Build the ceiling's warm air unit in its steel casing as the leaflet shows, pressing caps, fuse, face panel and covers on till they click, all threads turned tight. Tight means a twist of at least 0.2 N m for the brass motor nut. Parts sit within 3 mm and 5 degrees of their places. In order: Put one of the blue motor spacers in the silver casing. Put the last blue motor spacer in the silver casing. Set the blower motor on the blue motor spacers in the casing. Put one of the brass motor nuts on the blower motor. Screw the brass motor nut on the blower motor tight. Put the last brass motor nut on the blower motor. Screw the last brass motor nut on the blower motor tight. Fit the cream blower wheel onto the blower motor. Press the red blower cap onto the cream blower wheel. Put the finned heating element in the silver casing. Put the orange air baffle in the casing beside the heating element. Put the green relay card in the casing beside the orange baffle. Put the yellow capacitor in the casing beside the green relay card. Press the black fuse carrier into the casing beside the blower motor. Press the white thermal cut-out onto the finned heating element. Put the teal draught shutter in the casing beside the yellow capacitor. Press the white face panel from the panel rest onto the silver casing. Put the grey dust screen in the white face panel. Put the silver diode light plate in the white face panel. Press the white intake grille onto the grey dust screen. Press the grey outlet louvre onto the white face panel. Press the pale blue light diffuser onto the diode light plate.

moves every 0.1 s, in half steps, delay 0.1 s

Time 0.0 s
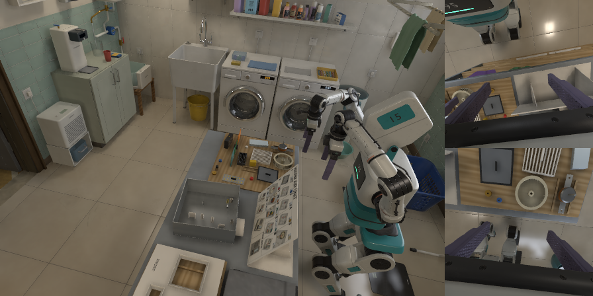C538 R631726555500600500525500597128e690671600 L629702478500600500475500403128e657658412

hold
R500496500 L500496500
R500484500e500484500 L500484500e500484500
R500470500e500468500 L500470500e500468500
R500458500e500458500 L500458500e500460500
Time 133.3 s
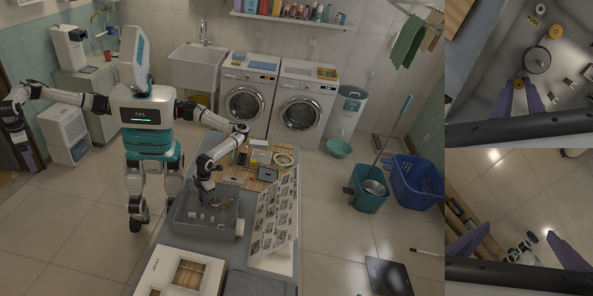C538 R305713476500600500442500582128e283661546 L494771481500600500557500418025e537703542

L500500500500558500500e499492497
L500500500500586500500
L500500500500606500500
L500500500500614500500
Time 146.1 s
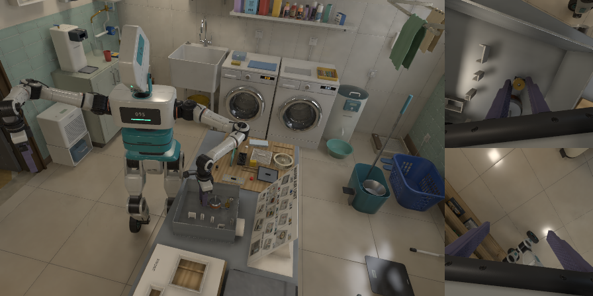C538 R305713476500600500442500582128e283661546 L494771481501600500456500590033e537701542

L500500500499386502500
L500500500500388500500e500498500
L500500500500388500500
L498500499500388500500
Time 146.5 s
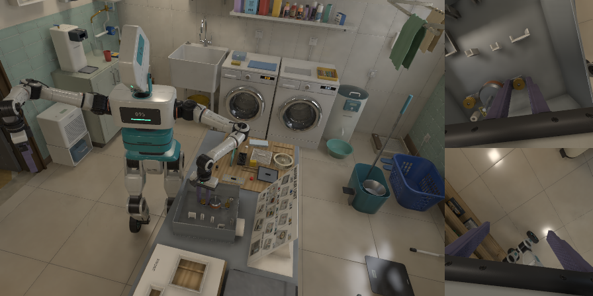C538 R305712476500600500442500582128e283661546 L494771481500600500403500526033e537702542

L500502500500388500500
L500500500500386500500
L500500500500386500500
L500500500500388500500e499496497
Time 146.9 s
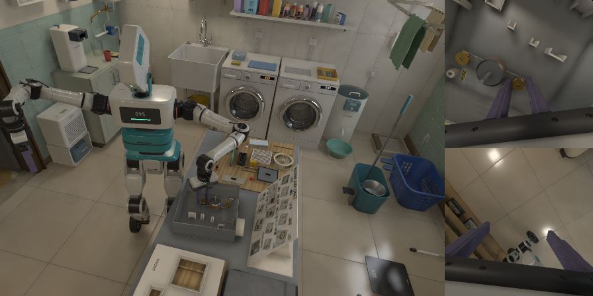C538 R305713476500600500442500582128e283661546 L494771481500600500424500435033e537703542

L500500500500388500500
L500498500500400500500
L500500500500422500500
L500500500500450500500
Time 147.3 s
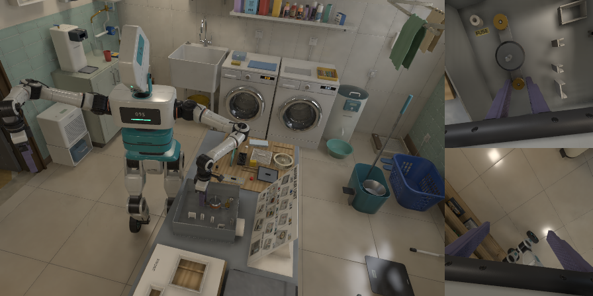C538 R305713476500600500442500582128e283661546 L494771481500600500485500401033e537702542

L500500500500478500500
hold
hold
L500500500500500500467
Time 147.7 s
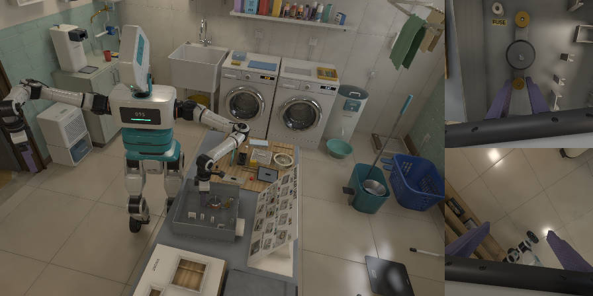C538 R305713476500600500442500582128e283661546 L494771481500600499508499400033e537703542

hold
hold
hold
L501500498500506500500
L501500498500528500500
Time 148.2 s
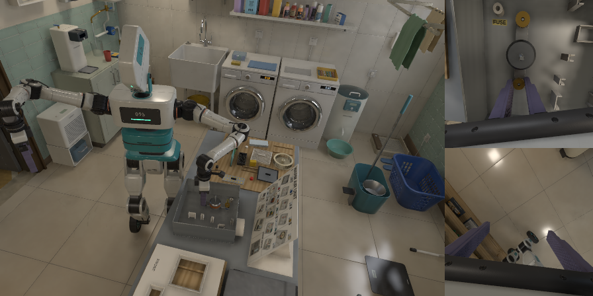C538 R305713476500600500442500582128e283661546 L494771481500600500508500400025e537703542

L501500498500554500500
L501500498500576500500
L501500498500588500500
L501500498500570500500
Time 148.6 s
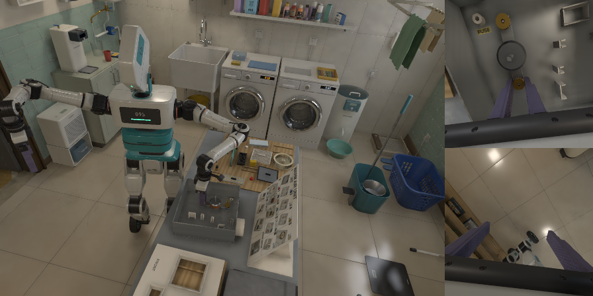C538 R305713476500600500442500582128e283661546 L494771481500600500472500404025e537703542

L500500500500500500500
hold
hold
hold
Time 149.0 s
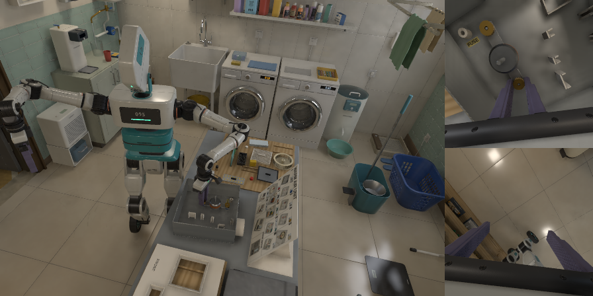C538 R305713476500600500442500582128e283661546 L494771481500600500456500410025e537703542

hold
L500500500500506500500
L500500500500534500500
L500500500500562500500
L500500500500576500500
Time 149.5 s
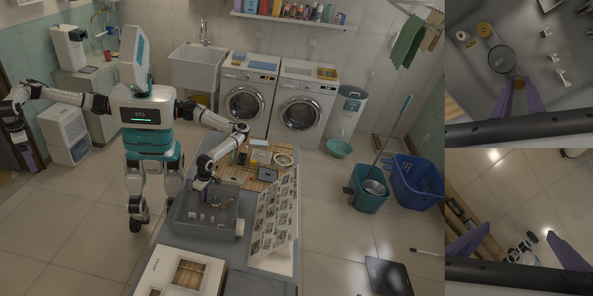C538 R305713476500600500442500582128e283661546 L494771481500600500446500416025e537703542

L500500500500578500500
L500500500500578500500
L500500500500580500500
L500500500500580500500
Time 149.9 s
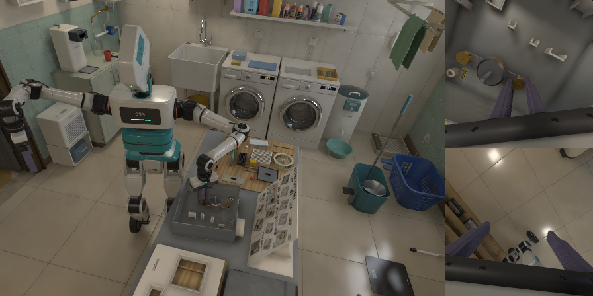C538 R305713476500600500442500582128e283661546 L494771481500600500409500459025e537703542

L500500500500578500500
L500500500500578500500e502492501
L500500500500574500500
L498500499500546500500
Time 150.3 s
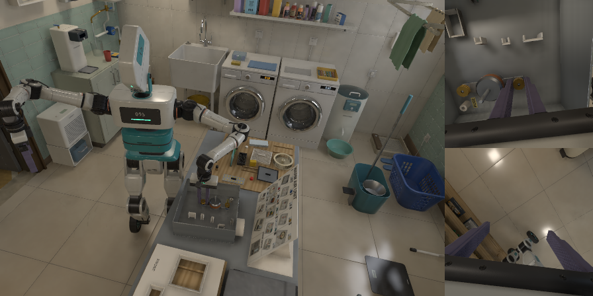C538 R305713476500600500442500582128e283661546 L494771481500600500402500518025e537702542

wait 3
L500500500500500500510
L500500500500500500508
hold
hold
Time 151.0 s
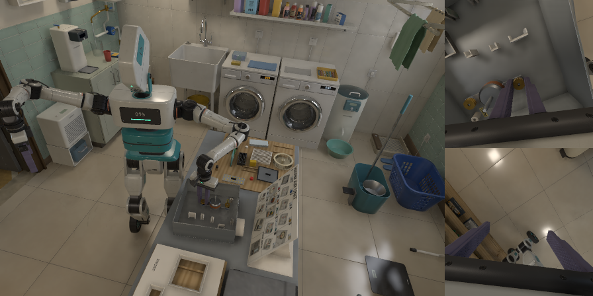C538 R305713476500600500442500582128e283661546 L494771481500600500407500538025e537702542

hold
hold
hold
hold
L500500500500484500500
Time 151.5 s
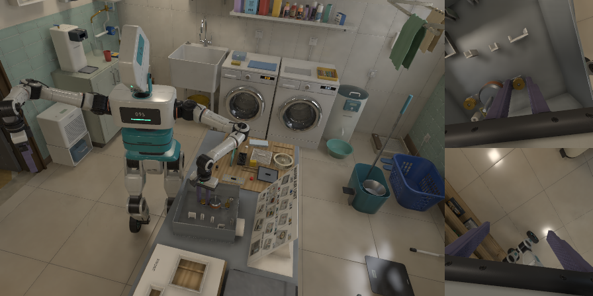C538 R305713476500600500442500582128e283661546 L494771481500600500407500538033e537702542

L500500500500458500500
L500500500500430500500
L500500500500406500500
L500500500500394500500
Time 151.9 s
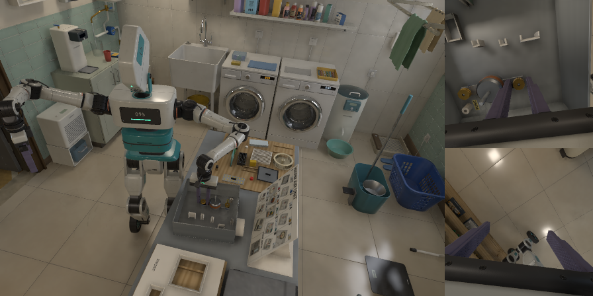C538 R305713476500600500442500582128e283661546 L494771481500600500400500509033e537702542

L500500500500390500500
L500500500500390500500e500498500
L500500500500390500500
L500500500500390500500
